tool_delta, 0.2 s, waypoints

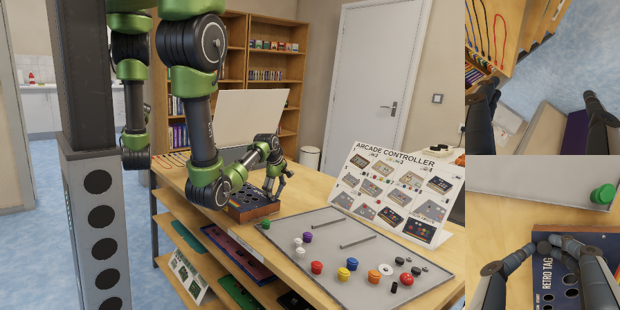R 185 491 1076, 0 100 -1, -75 -1 -66, 20, tips 0 -19 145, 12 18 146, -12 18 147. L -484 425 1406, -17 83 53, -50 39 -78, 126, tips 0 75 145, 12 -74 147, -12 -74 147. Base. Camera 1366, 1 29 96, 100 -4 0

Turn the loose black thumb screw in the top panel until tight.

R501500501500499528480t500521490i500483493m500483493 L500500500 B500500500
